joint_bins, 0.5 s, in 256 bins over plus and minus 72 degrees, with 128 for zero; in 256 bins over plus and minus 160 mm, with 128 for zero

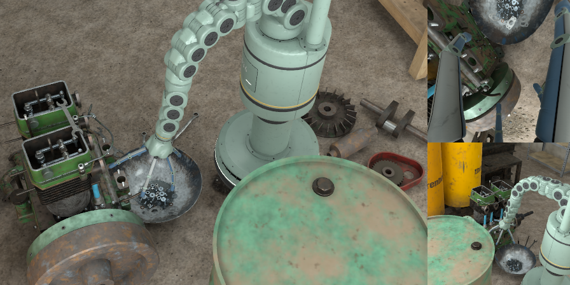R joints -11 31 -2 19 35 -3 -114, 550 100 448, 30 0 -95, -6 100 -2, 182, tips 0 -100 191, 138 -45 165, 59 81 192, -59 81 191, -138 -45 165. Torso joints 28. Camera 847 1316 2221, -25 -56 -79, -93 37 3

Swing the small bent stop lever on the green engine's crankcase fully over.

139 130 125 127 121 128 129 255 128 128 128 128 128 128 128 128 128 128 128 128 128 128 128 128
